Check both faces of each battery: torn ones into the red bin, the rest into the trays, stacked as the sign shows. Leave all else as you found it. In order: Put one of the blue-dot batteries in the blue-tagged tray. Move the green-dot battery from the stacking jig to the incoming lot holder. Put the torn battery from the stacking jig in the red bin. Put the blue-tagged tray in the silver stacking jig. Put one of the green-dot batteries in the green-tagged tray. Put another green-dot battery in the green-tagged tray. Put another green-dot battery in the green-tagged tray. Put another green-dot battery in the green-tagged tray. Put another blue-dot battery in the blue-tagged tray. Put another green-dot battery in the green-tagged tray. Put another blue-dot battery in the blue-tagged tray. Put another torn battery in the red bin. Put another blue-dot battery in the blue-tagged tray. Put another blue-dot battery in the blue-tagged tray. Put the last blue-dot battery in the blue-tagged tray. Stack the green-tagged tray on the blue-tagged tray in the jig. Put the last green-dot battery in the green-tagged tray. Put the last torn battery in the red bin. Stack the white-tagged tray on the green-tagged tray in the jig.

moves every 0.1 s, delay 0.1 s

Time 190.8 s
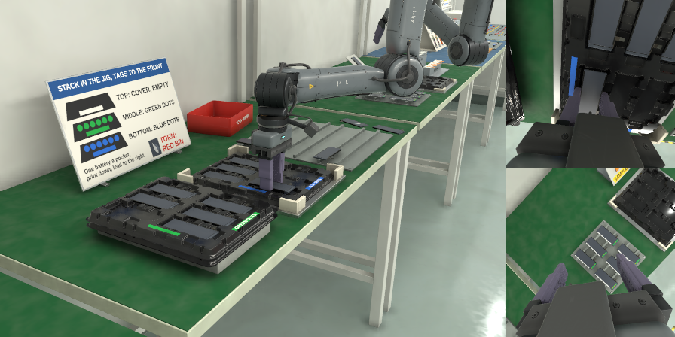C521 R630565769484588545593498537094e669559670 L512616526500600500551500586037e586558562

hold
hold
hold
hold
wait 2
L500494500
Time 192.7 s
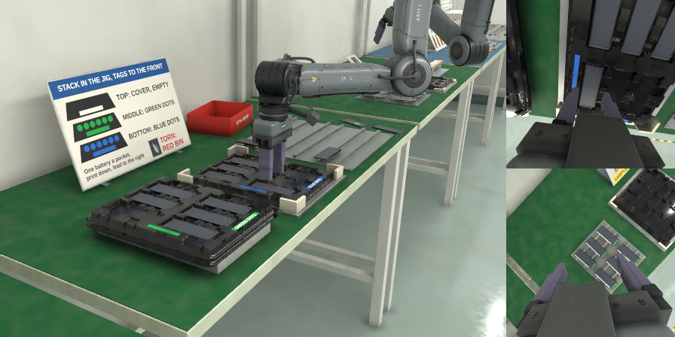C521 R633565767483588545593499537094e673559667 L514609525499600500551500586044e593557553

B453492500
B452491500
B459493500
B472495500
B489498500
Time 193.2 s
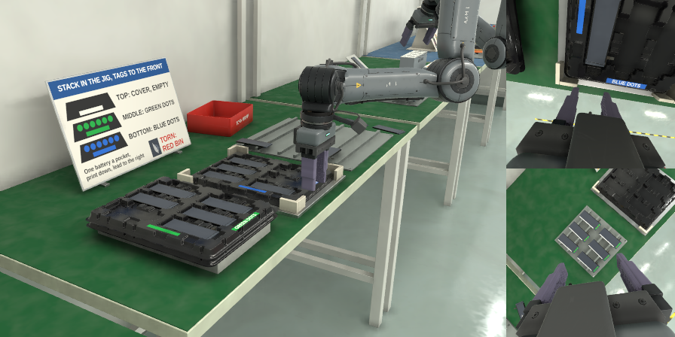C521 R654566755484588544593498537094e691559657 L536610512500600500551500586044e610557542

hold
hold
hold
hold
hold
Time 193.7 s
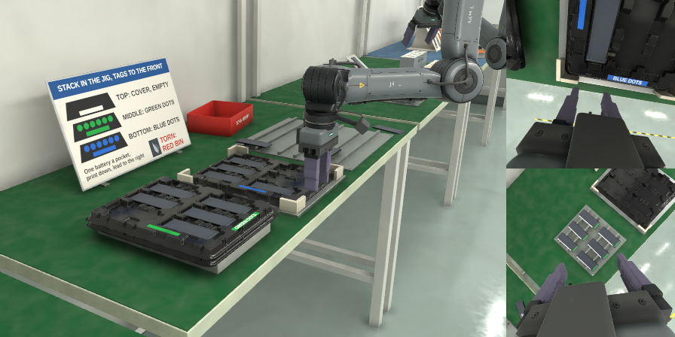C521 R654566754484588544593498537094e693559656 L536609512500600500551500586044e613557541

hold
hold
hold
L502500507500504500506
L503500515500509500500
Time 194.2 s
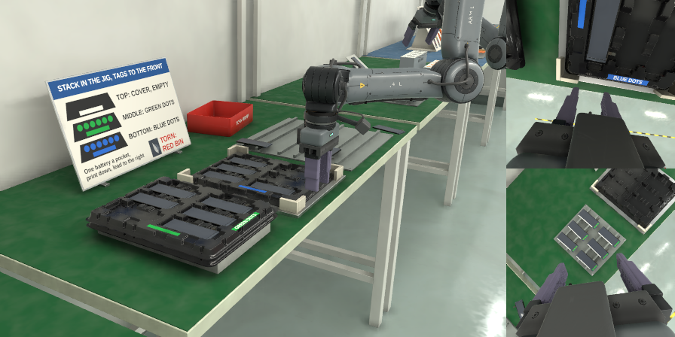C521 R654566754484588544593498537094e693559655 L536609512500600500552500585044e613557541

L505500523500513500500
L506500528500516500500
L506500531500518500500
L506500532500519500500
L506499532500519500500
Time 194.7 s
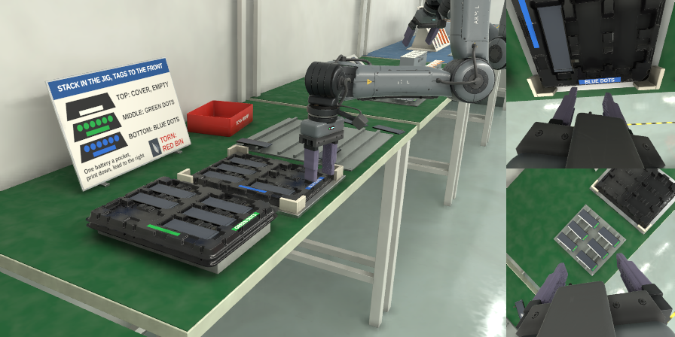C521 R654565754484588545593498537094e693559655 L539609529500600500577500564050e622557543

L507499532501519500500
L507500531501518500500
L507500532500518500500e509498496
L506499532500519500500
L506499531500519500500
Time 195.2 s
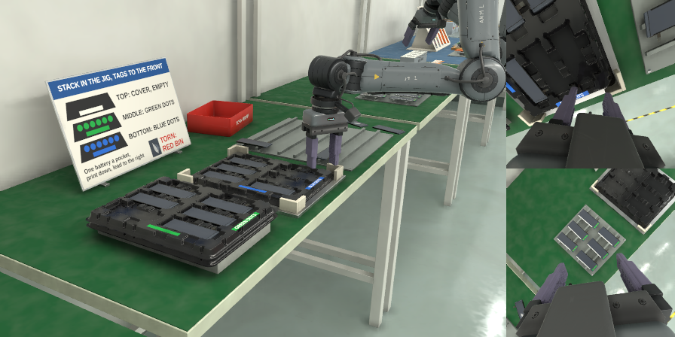C521 R654565754484588545593498537094e693559655 L543609545500600500593500536050e627557543

L506500532500518500500
L507500532501518500500
L507499531501519500500
L506500532500519500500
L506500532500518500500
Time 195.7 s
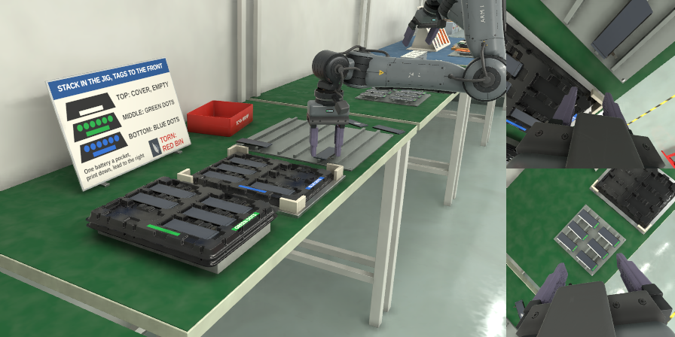C521 R654566754484588545593498537094e693559655 L547609564500600500600500496050e629556540

L506499532501518500500
L507499532501519500500
L506499532500519500500e491501496
L506500531500518500500e489501497
L506500529501517500500e490501500
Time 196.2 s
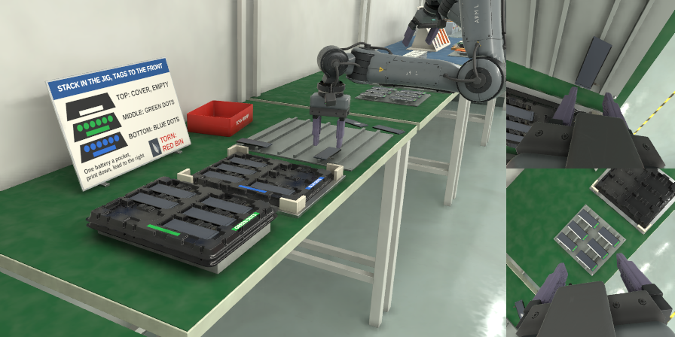C521 R654566754484588545593498537094e693559655 L551609582500600500592500461050e626556537

L505499524501514500500e493502502
L503500516500510500500e496501502
L502500509500505500500
hold
hold
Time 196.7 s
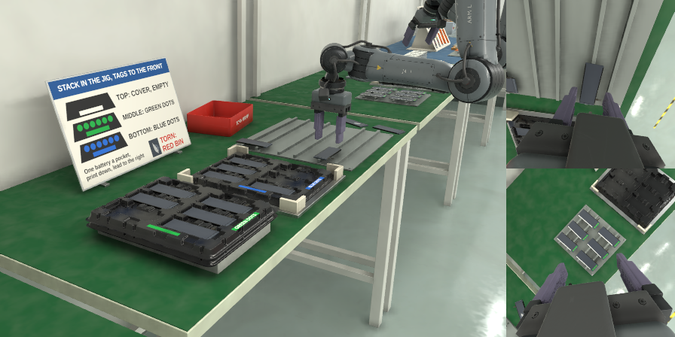C521 R654565754484588545593498537094e693559655 L552608590500600500585500447050e623556538

L500500500
hold
hold
L500507500
L500515500
L500518501
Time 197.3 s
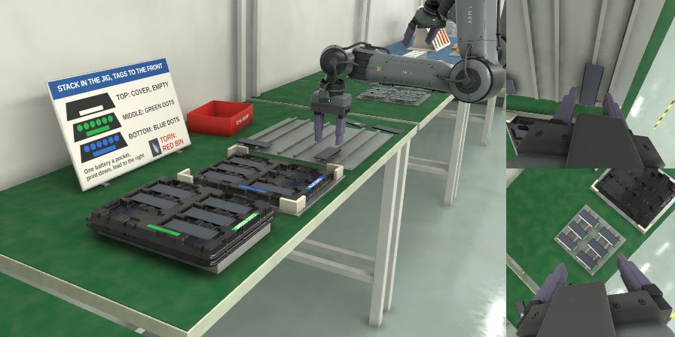C521 R654566754484588545593499537094e693559655 L552612590500600500585500447050e625557540

L500518501
L500514500
L500510499
L500506499
hold
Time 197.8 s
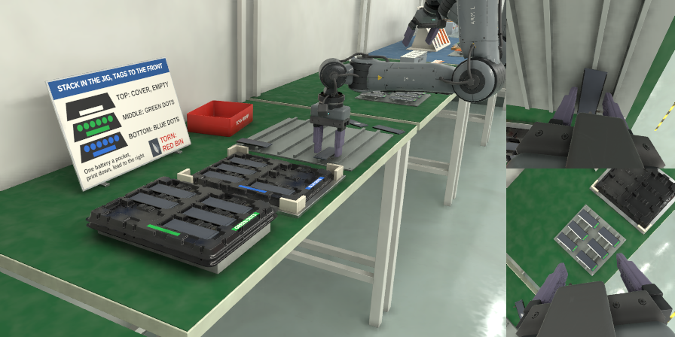C521 R654566754484588545593498537094e693559655 L552619590500600500585500447050e628557545

L500500500
L500500500500500500460
L500500500500500500460
L500500500500500500460
L500500500500500500460
L500500500500500500490
L500500500500500500490
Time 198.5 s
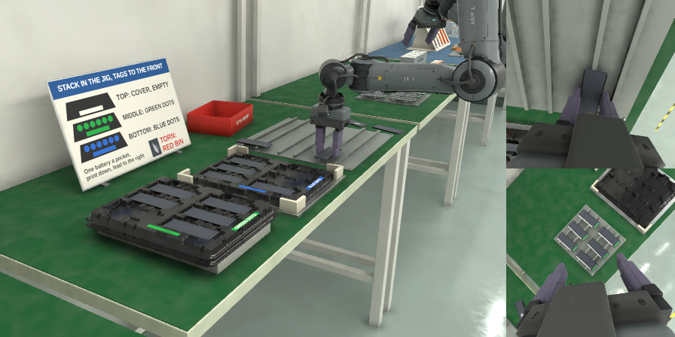C521 R654566754484588545593498537094e693559655 L552619590500600500585500447037e628557545

L500500500500500500490
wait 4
L500491499
L498482497499500500500
L490477487495498500500
L481475475490496501500
L474478465487495503500
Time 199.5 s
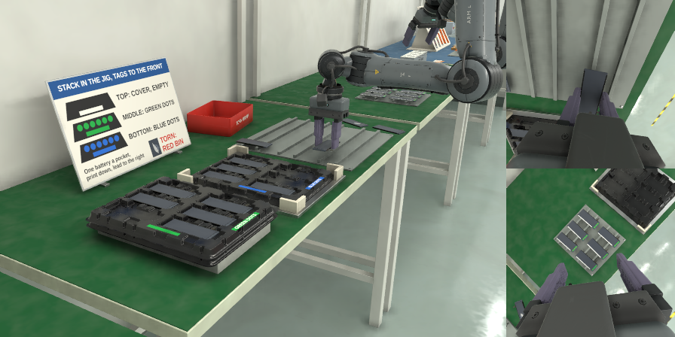C521 R654565754484588545593498537094e693559655 L548609584499600492587497450037e617556534

L471484459485494504500
L470488458484494504500e455485469
L469489458483494504500
L468489458483493505500
L469489458484494506500
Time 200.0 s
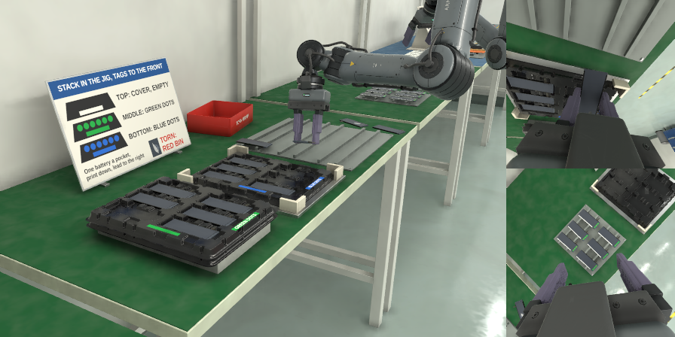C521 R654565754484588544593499537094e693559655 L531602561493592462592491463037e594547518

L470489458484494506500
L470488458484494506500
L470488459485495506500
L472489461486496506500
L478491470488497506500
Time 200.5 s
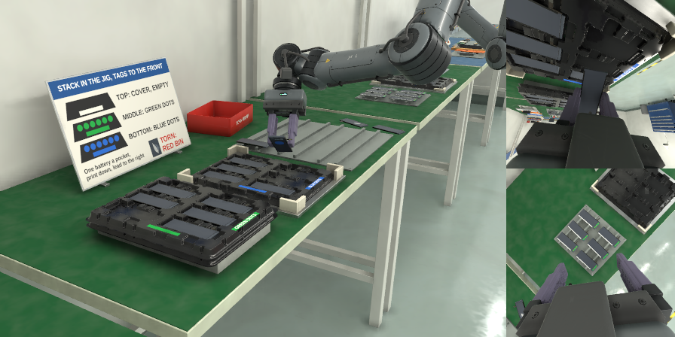C521 R654565754484588544593499537094e693559655 L516596540489577438596493474037e582539511

L485494480492498504500
L492497489496499502500
L497499495498499501500
hold
hold
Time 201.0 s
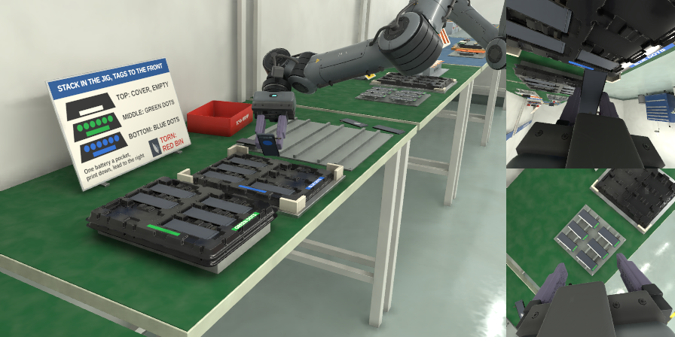C521 R654566754484588544593498537094e693559655 L510594532487569429597496478037e576534509

hold
L500500501
L500501504502499500500
L501503509504496500500
L502504515506493499500
L503505520508490499500
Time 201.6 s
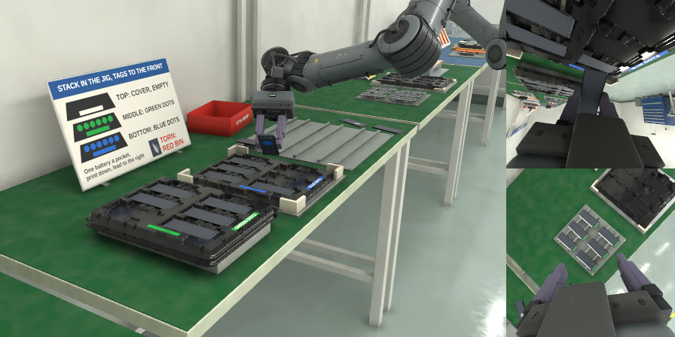C521 R654566754484588545593498537094e693559655 L510595536492573433599496483037e577537512

L504506524511486500500e507519525
L505507526514481500500e511522529
L506508524515479501500e515523531
L507508521516476503500e519522531
L510510518519469506500e523520530
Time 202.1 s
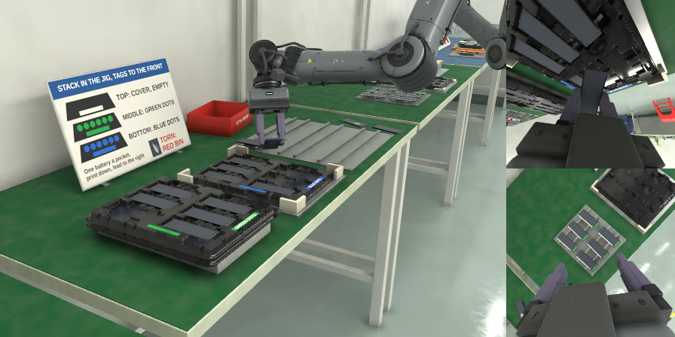C521 R654565754484588545593498537094e693559655 L513599549511589455598497519037e584548528

L513512514519466508500e528519528
L514512509516468510500e534517525
L515513503513471511500e537514523
L515513499510474510500e537511522
L515512497508478509500
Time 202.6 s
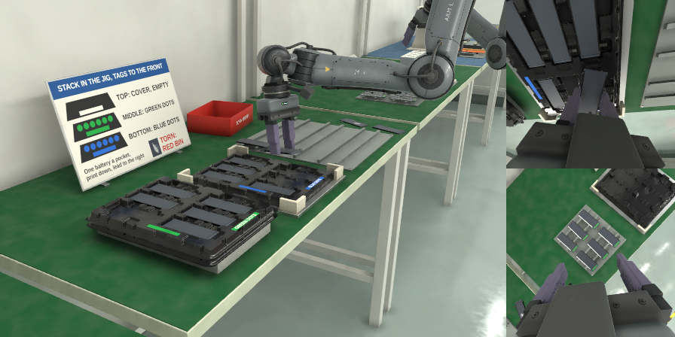C521 R654565754484588545593498537094e693559655 L521606553510599492570499571037e603557542

L513511497505483508500
L511509497503487506500
L509506498502490504500
L506504499502494502500
L502502499501497501500
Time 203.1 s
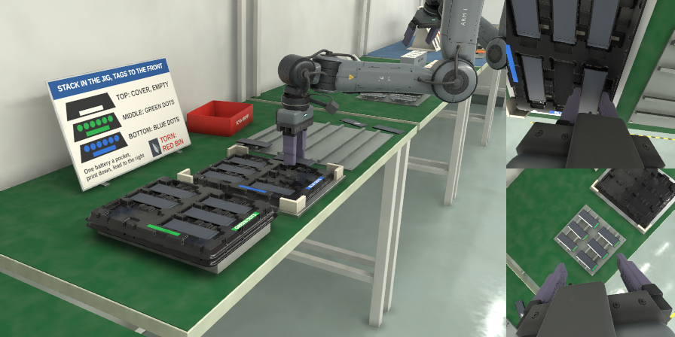C521 R654566754484588545593498537094e693559655 L527610552501600500552500585037e613558548

hold
hold
hold
L501504501
L501509500
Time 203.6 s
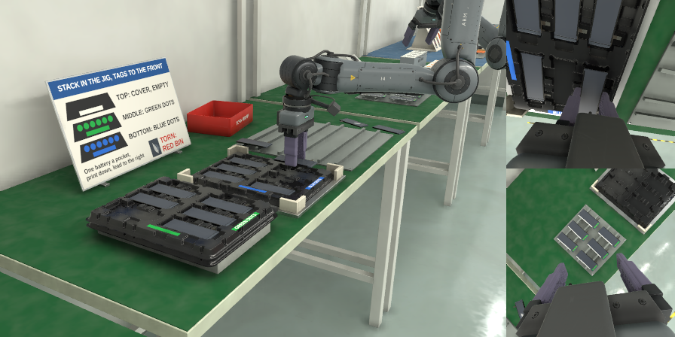C521 R654566754484588545593498537094e693559655 L527611551500600500551500586037e615559549

L500510500
L500509500
L500507500
L500506500
L500504500
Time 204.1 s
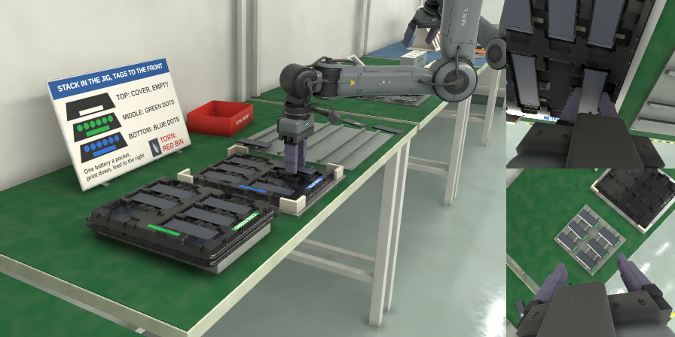C521 R654566754484588545593498537094e693559655 L527616551500600500551500586037e615559553

L500502500500500500510
L500500500500500500507
hold
hold
hold
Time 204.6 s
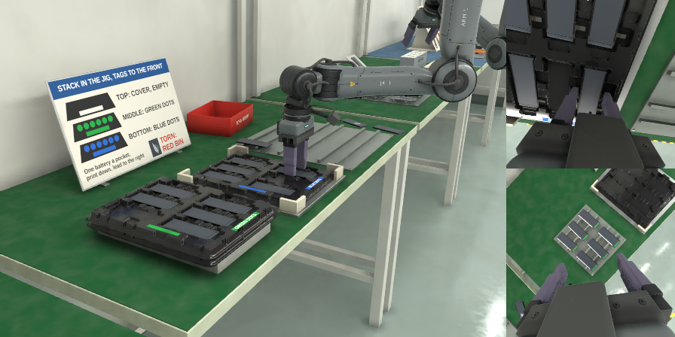C521 R654566754484588545593498537094e693559655 L527616551500600500551500586047e615559553

hold
hold
hold
L501492501
L504483505500501500506
L513483517500502500500
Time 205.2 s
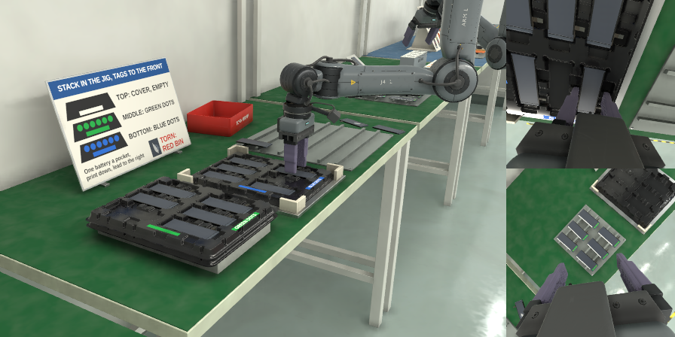C521 R654565754484588545593499537094e693559655 L528612552500600500551500586044e616559550

L523488531500502500500
L531494539500503500500
L533498542500503500500
L532500543500503500500
L532500543501504499500
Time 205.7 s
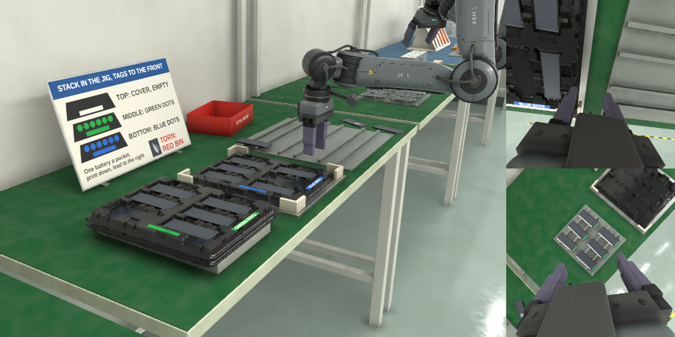C521 R654566754484588544593498537094e693559655 L544609573499600499556501583050e626557541

L532500543501504499500
L532500543500503500500
L532500543500503500500
L532500543501503500500
L532500543501503500500
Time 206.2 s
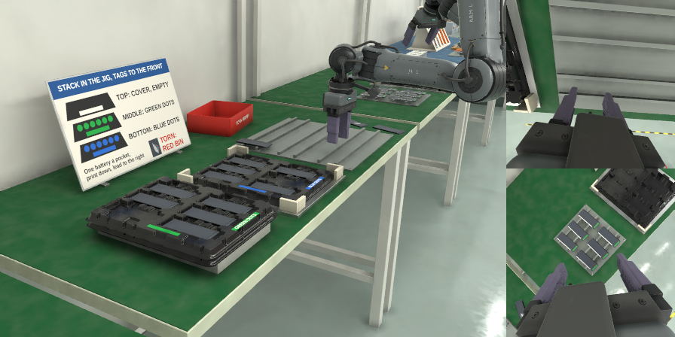C521 R654566754484588544593498537094e693559655 L561609594500600499561501579050e624555534

L532500543501503500500
L531501543500503500500
L531501544500503500500
L531501544501504499500
L532501544501504499500
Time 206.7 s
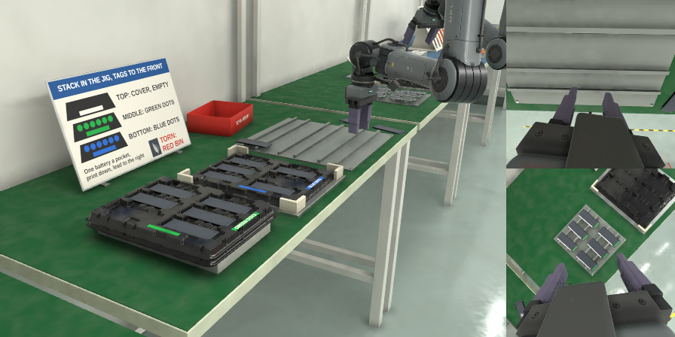C521 R654566754484588545593498537094e693559655 L581610620500600500566500575050e611557538

L532501544501503500500
L531501544500503500500
L532501544500503500500
L532501543501504500500
L532502542501504499500
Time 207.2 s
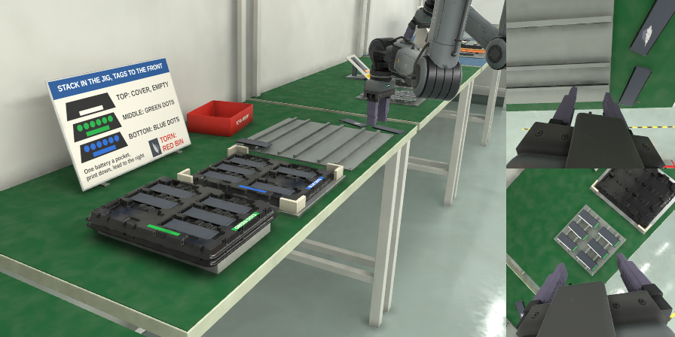C521 R654565754484588545593498537094e693559655 L599610644499600500571501571050e607559557

L530502540500503499500
L524500532500502500500
L516500522
L509501511501501500500
hold
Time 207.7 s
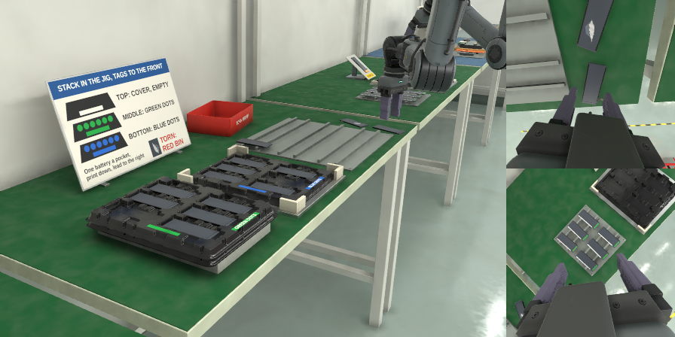C521 R654565754484588545593498537094e693559655 L611611659499600500573500568050e610557571

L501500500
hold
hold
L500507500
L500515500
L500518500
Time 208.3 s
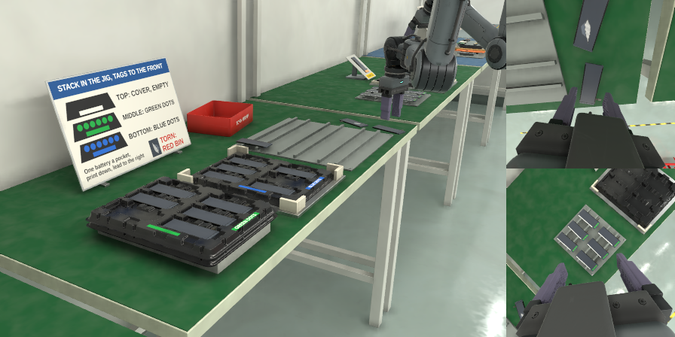C521 R654565754484588545593499537094e693559655 L611613659500600500574500568050e612558571

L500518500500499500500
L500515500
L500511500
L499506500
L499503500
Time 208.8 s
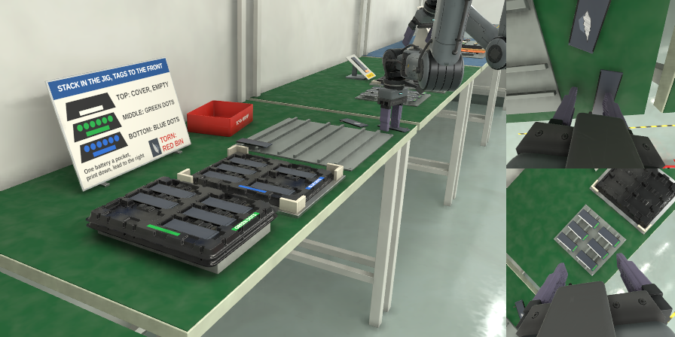C521 R654565754484588545593498537094e693559655 L611621660500600500573500568050e615557571

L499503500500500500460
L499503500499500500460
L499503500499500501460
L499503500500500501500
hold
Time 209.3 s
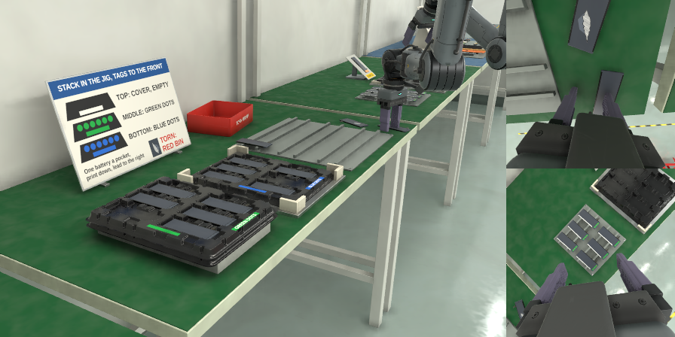C521 R654566754484588544593498537094e693559655 L611621660500600500573499568044e616557571

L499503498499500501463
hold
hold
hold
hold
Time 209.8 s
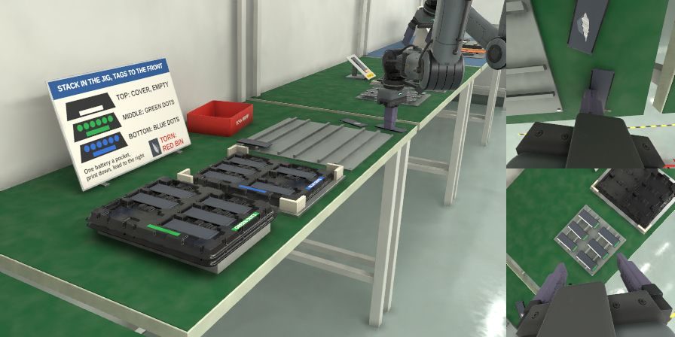C521 R654565754484588545593499537094e693559655 L611621660500600500573500568000e615557572

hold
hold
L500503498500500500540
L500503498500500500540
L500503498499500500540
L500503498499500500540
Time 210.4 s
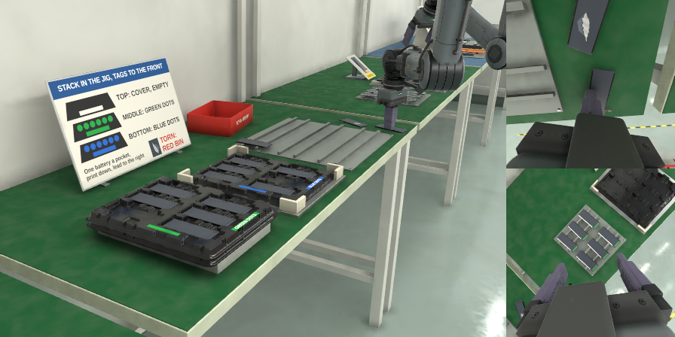C521 R654565754484588545593498537094e693559655 L611621660500600500573500568006e615557572

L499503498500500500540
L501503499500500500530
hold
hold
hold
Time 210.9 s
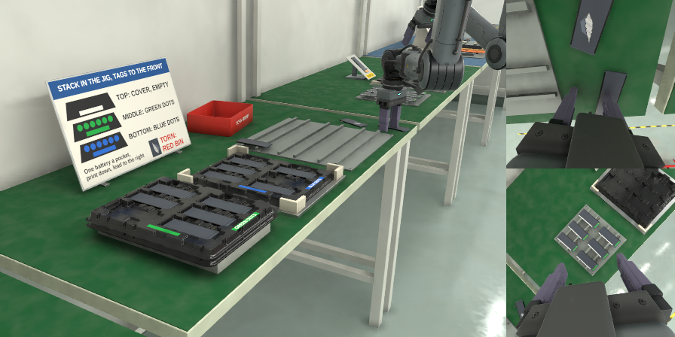C521 R654566754484588544593499537094e693559655 L610621659500600500573500569050e615557571

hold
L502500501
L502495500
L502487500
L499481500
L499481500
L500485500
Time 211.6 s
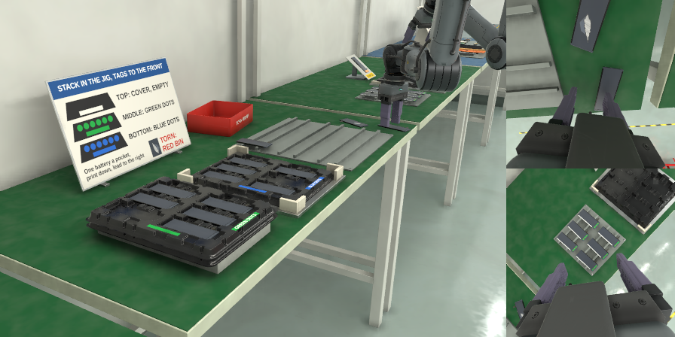C521 R654565754484588544593498537094e693559655 L611616660500600500573500568050e613558571

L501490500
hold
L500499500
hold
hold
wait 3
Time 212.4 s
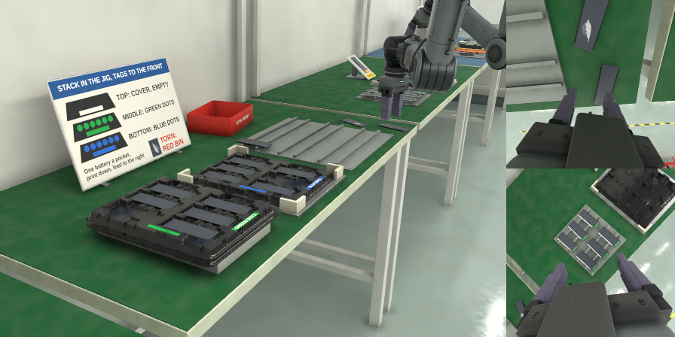C521 R654565754484588545593498537094e693559655 L611611659500600500573500568050e610557571

L504502505500499500500
L508505510500498500500
L512510515500498500500
L514515516500497500500
L510516510
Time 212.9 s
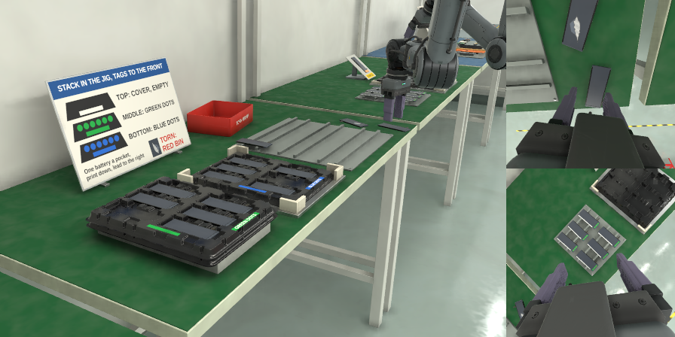C521 R654565754484588545593498537094e693559655 L616616665500600500570500571050e614556577

L503515503
L499513500
L500510499
L501505500
L500502500
